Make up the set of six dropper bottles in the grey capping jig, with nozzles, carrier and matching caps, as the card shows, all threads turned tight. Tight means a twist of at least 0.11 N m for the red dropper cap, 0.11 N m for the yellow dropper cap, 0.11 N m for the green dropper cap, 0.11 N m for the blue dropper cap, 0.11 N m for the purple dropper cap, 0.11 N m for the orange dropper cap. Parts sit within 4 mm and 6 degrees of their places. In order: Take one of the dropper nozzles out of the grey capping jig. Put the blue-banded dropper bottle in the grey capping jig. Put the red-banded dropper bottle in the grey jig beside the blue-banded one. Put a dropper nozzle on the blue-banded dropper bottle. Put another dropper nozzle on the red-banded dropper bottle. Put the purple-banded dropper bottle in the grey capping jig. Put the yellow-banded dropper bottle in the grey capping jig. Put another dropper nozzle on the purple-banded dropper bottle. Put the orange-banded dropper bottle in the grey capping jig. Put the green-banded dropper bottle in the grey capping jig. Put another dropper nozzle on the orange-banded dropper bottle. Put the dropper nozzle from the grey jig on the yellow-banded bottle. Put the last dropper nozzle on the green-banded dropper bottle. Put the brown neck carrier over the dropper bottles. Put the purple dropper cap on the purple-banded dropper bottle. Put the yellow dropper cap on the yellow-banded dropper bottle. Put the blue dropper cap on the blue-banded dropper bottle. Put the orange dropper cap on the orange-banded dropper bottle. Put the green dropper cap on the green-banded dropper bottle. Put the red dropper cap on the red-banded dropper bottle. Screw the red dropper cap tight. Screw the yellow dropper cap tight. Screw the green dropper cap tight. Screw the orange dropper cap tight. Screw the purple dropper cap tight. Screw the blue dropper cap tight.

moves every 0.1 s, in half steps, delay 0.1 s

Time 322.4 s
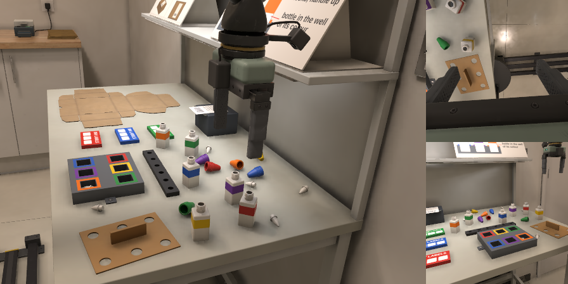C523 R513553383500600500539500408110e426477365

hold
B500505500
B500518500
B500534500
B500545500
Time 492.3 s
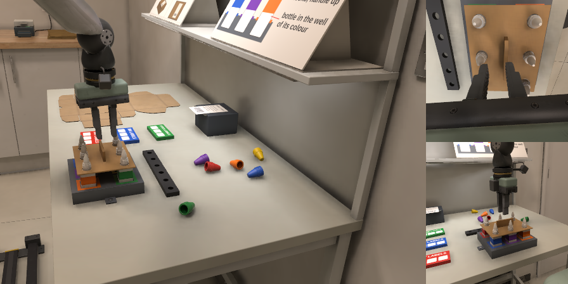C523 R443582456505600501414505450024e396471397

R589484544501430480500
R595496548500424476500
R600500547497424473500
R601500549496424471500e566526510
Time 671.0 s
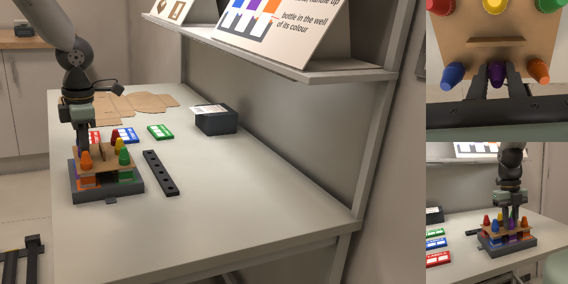C523 R429594450500600500535500406025e381462425

R499502499500614500500
R500502500499614501500
R500500500499612501500e460526539
R500500500500612500500
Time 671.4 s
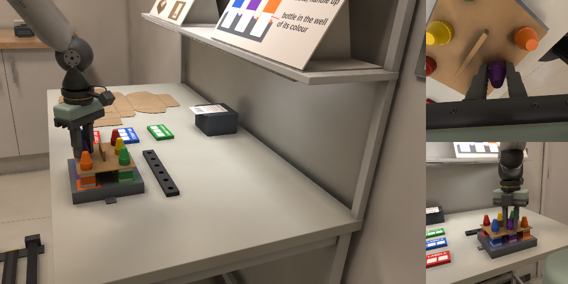C523 R429594450500600500449500414025e373466433

R499500499500614500500
R500500500500614500500e455538543
R499502501500614500500
R499502501500614500500
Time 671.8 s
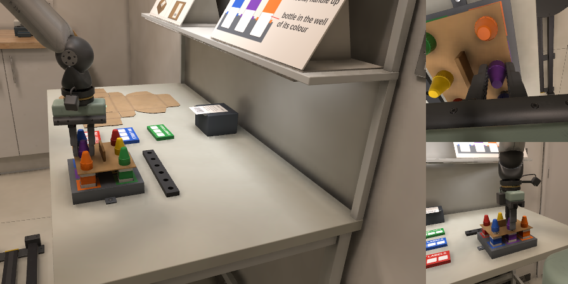C523 R429594450500600501401500484025e364473442

R500500500500614500500
R500500500500614500500e463550542
R500500500500612500500
R500502500500606500500
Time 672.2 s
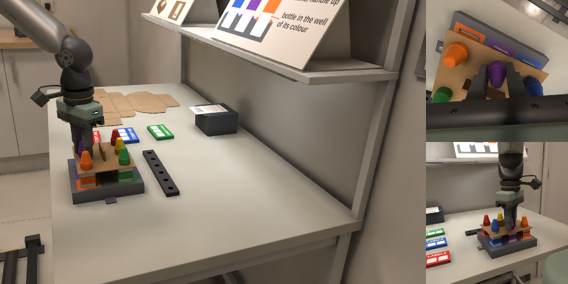C523 R429594450500600500426500567025e355483451

R500502500500564500500
R500500500500522500500
hold
hold
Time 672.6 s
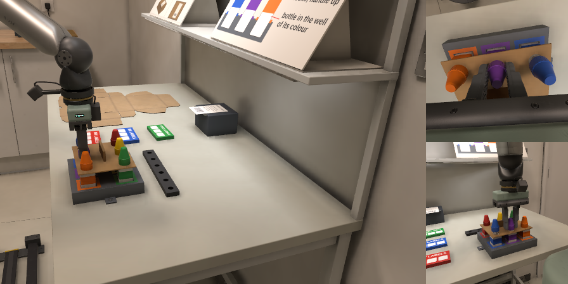C523 R429594450500600500468500595025e351489455

R500500500500498500512
hold
R500500500500500500500
hold
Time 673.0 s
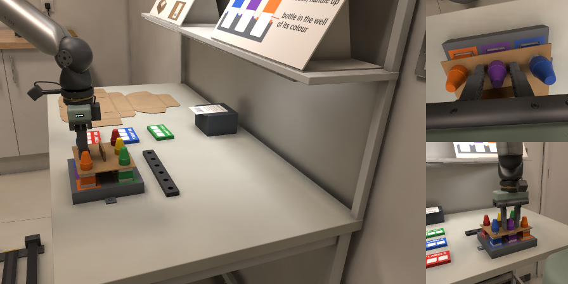C523 R429594450500600500467500594037e351489455

R500500500500492500500
R500500500500452500500
R501500499500410500500e522466477
R501500499500392500500
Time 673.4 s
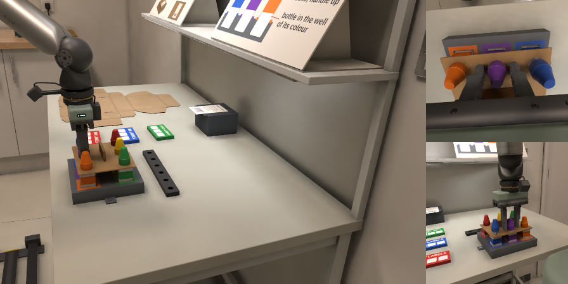C523 R429594450500600500452500588037e352487454

R499500501500388500500
R500498500500388500500
R500498500500388500500
R500500500500390500500e537464464
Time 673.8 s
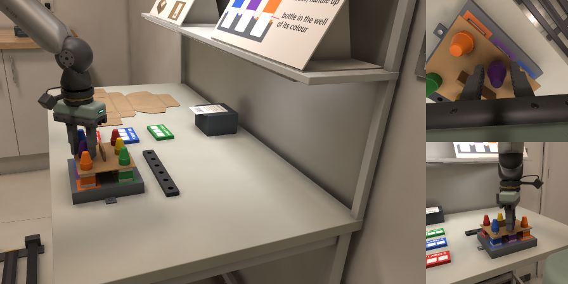C523 R429594450500600500402500522037e360477446

R500500500500390500500
R500500500500388500500
R500500500500388500500
R500500500500390500500e536478465
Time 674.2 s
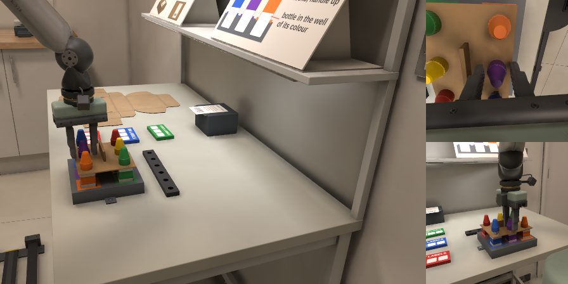C523 R429594450500600500420500440037e369469437

R500500500500390500500
R500500500499388501500
R500498500500388500500
R500500500500390500500e527488476
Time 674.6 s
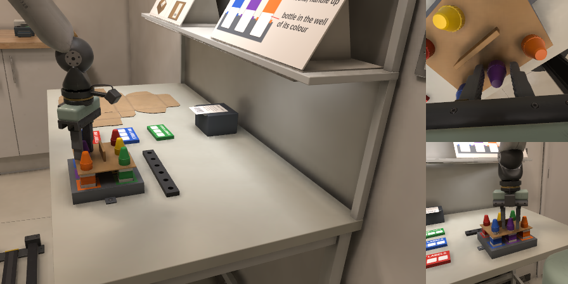C523 R429594450500600500494500400037e377464429

R499500499500390500500
R500500500500388500500
R501500499500388500500
R500500500500390500500
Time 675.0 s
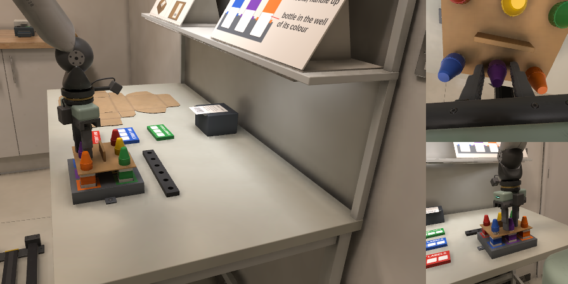C523 R429594450500600500572500431037e384462423

R499500501500390500500e516496485
R500500500500388500500
R500500500500388500500
R500500500500390500500
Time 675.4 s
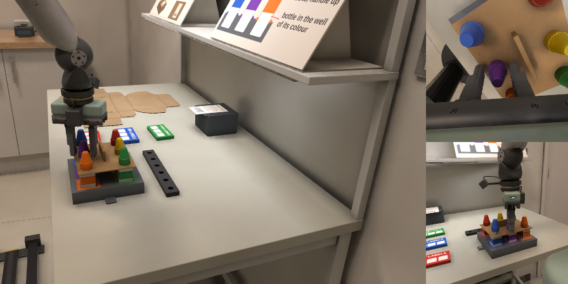C523 R429594450500600500600500500037e388461419

R500500500500390500500
R500500500500388500500
R500500500500388500500e510498491
R500500500500390500500
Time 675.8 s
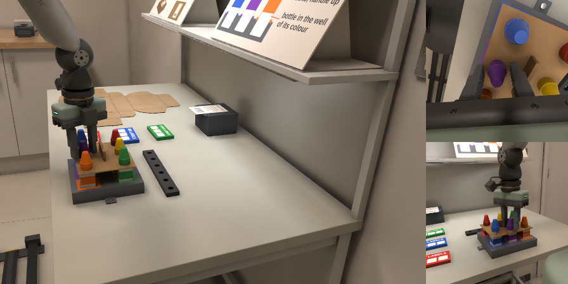C523 R429594450500600500556500583037e393460415

R500500500500398500500
R501500499501436499500
R500500500
R500500500500498500500
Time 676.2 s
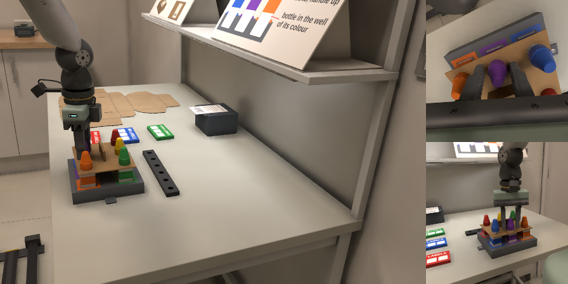C523 R429594450500600500489500599037e395460413

R500500500
R500500500500500500484
hold
hold
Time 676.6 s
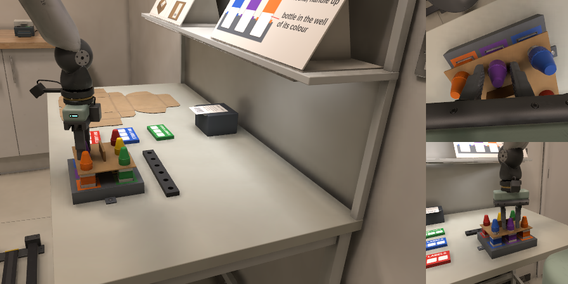C523 R429594450501600500488500599034e395460413

hold
R500500500500508500500
R500500500500550500493
R500500500500592500504
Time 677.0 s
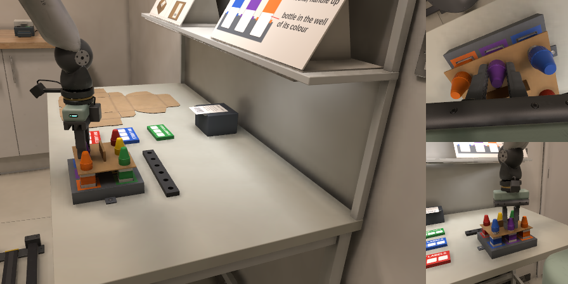C523 R429594450501600500490500600025e395460413

R500500500500610500500
R500500500500612500500e481502517
R500500500500614500500
R500500500500614500500
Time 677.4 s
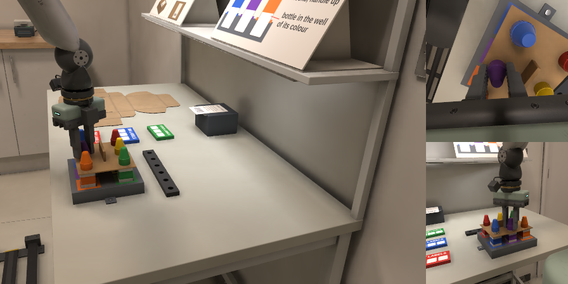C523 R429594450500600500564500577025e392460416

R500500500500612500500
R500500500500612500500e478506520
R500500500500614500500
R500502500500612500500
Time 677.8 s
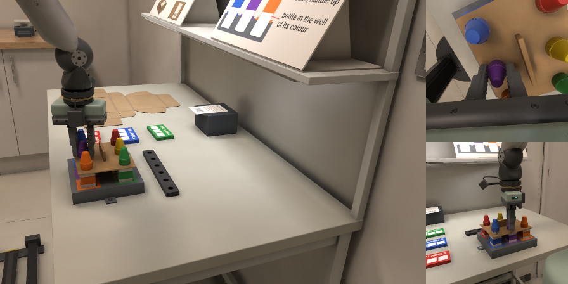C523 R429594450500600500600500500025e388461420

R500502500500612500500
R500500500500614500500e473508524
R500500500500614500500
R500500500500612500500
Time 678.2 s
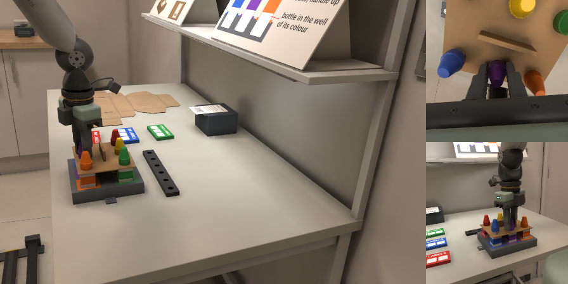C523 R429594450500600500564500423025e383462424

R500502500500612500500
R500502500499612501500e464518535
R500500500499612501500
R499500499499612499500
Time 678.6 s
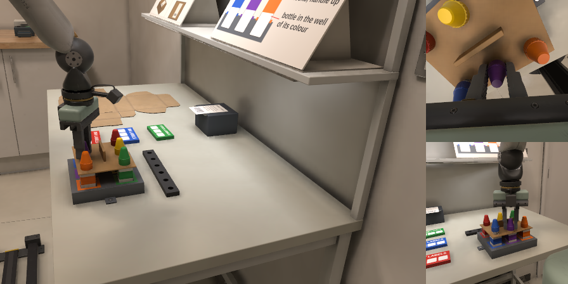C523 R429594450499600500492500400025e376465431

R499500499499614499500
R500502500500614500500e458530543
R500502500500612500500
R499500499499612501500
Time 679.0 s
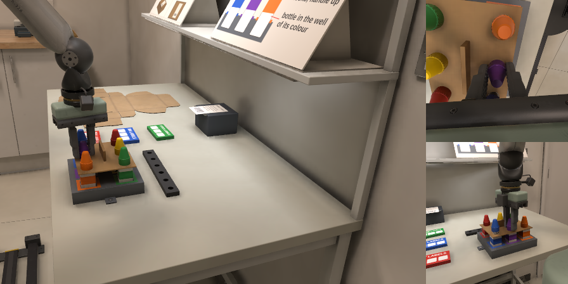C523 R429594450500600500418500443025e367470439

R499500499500612500500e458542543
R500502500500610500500
R500502500500598500500
R500500500500584500500
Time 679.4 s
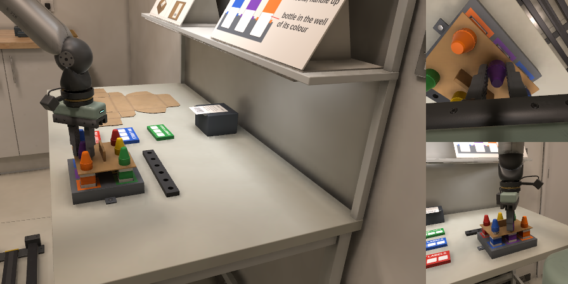C523 R429594450500600501407500536025e358479448

R500500500500578500500e476536527
R500500500500574500500
R500500500500552500500
R500500500500528500500
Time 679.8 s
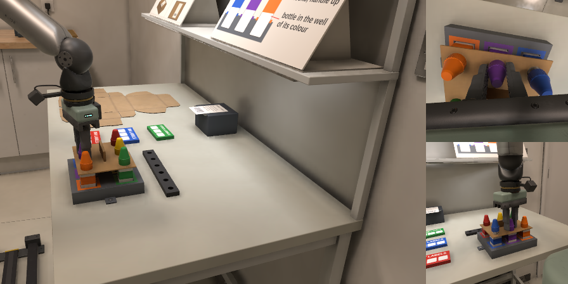C523 R429595450500600500444500583025e353487454

R500500500500516500500
R500500500500510500500
hold
hold
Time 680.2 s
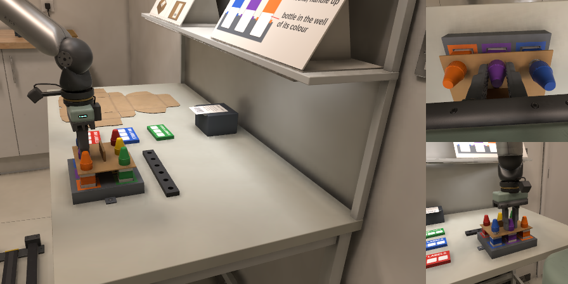C523 R429594450501600500457500590025e352488455

hold
hold
hold
R500500500500504500512
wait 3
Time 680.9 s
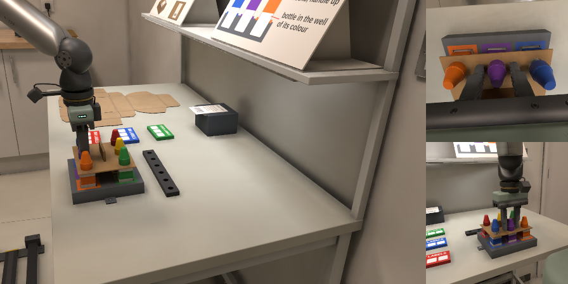C523 R429595450501600500458500591037e352488455

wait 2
R500488500500450500500
R500474500499400501500e516450458
R501468499500386500500e520444447
R500470500500386500500
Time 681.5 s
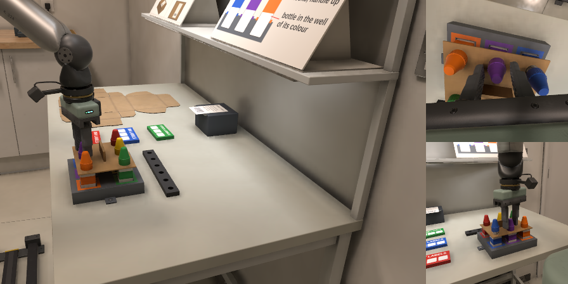C523 R429592450500600500428500569037e354483450

R499472499500388500500
R499472501500388500500
R498472504499386501500
R497476506500386500500
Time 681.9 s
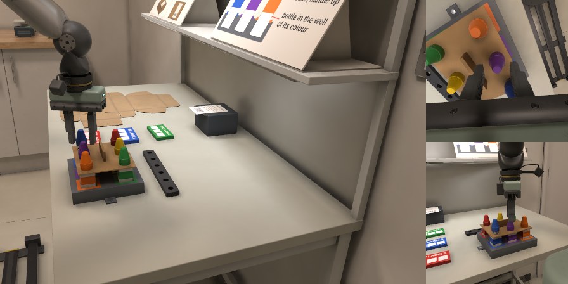C523 R429585450500600501401500488037e360470436

R495484510500386500500
R494490514500386500500e535476458
R493496522500386500500
R489498524500388500500
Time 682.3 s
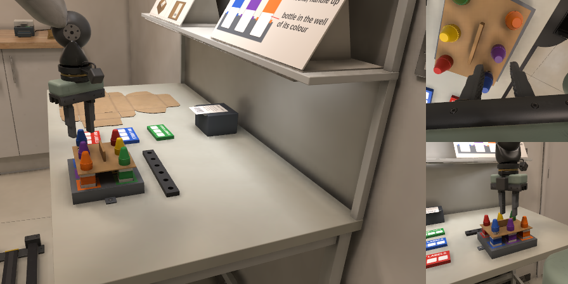C523 R428581452500600500438500422037e368462423

R490500525500388500500
R490500525500386500500
R490500525500386500500e517498492
R490500522500388500500e513500496
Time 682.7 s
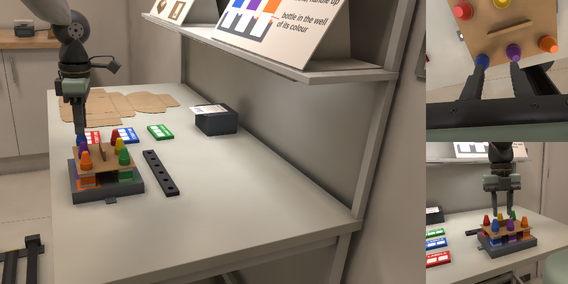C523 R426581458500600500532500405037e375459418

R491502519500388500500e516500497
R494504517500386500500
R495508513500386500500
R497512508500386500500
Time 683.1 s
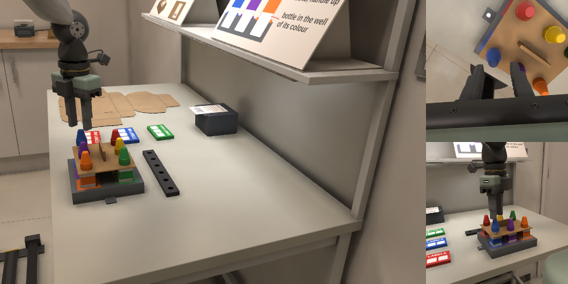C523 R424581462500600500594500465037e378459417

R500516503500386500500
R500520500500386500500e515504508
R500522500500386500500
R500522500500386500500
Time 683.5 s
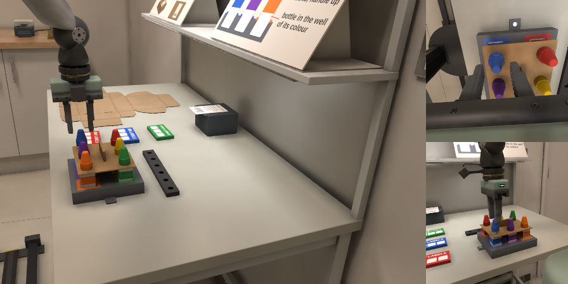C523 R424584463500600500592500540037e382460418

R501520499500388500500
R500520500500386500500
R499518501500386500500
R500514500500386500500e518502502
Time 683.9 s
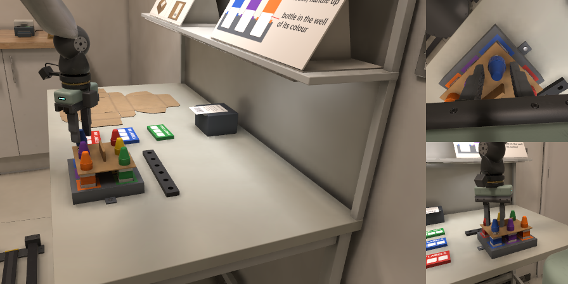C523 R424590463500600500516500599037e388461419

R499510499500386500500e517502498
R500508500501394501500e519500494
R501504499501436501500
R500500500500480500500
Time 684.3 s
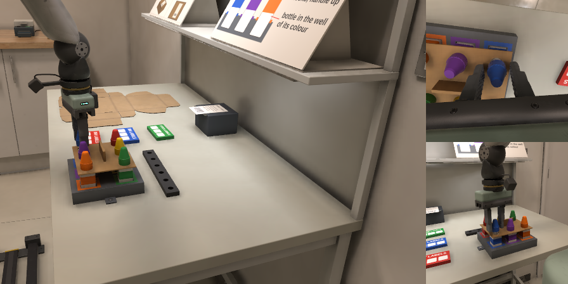C523 R424592463500600500435500576037e392461419

hold
hold
R500500500500500500485
hold
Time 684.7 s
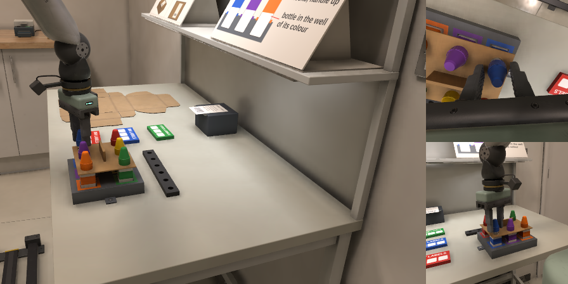C523 R424592463500600500429500570037e393461419

hold
R500500500500500500495
R500500500500508500500
R500500500500550500500e501500499
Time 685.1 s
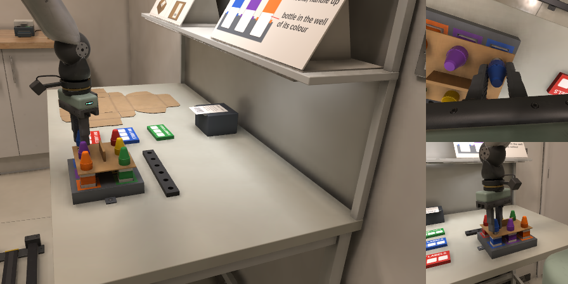C523 R424592463500600500429500571025e393461419

R500500500500594500500
R500500500500610500500
R500500500500612500500
R500500500500614500500
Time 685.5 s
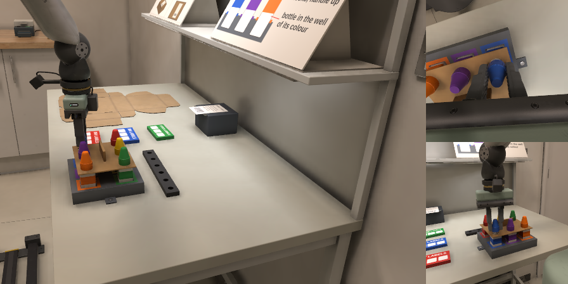C523 R424592463500600500491500600025e391461420

R500500500500616500500e475502517
R500500500500614500500
R500502500499612499500
R500502500500614500500
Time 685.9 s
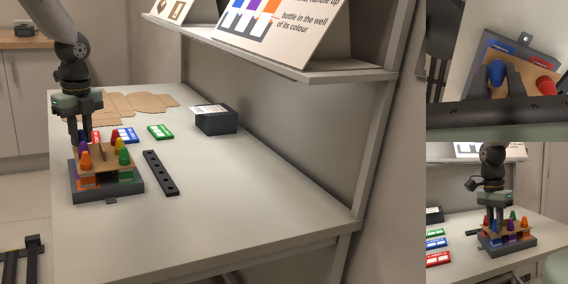C523 R424592463500600500572500570025e387462423

R500500500500614500500e472506517
R500500500500614500500
R500500500499614499500
R500502500499614499500
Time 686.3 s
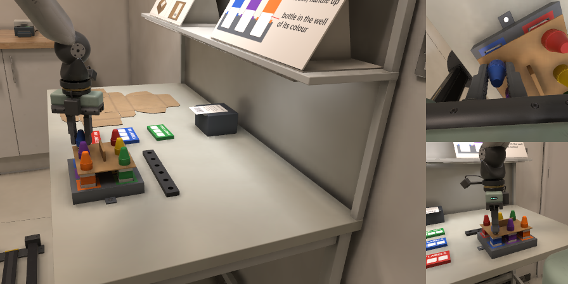C523 R423593463500600500599500489025e381463426

R500502500500614500500e468512524
R501500499500614500500
R500500500500614500500
R500502500500614500500e463518528
